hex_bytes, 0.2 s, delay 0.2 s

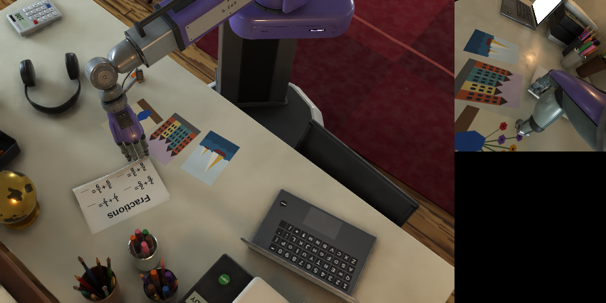R -199 1221 754, 1 99 16, 48 14 -87, 70, tips 15 5 122, 21 90 123, 4 90 123, -12 90 119, -28 91 104. Camera 1264, 3 86 51, 100 -3 0

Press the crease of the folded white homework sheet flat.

7F181B8718008008003DB800800800800800800800800800800800800800800800
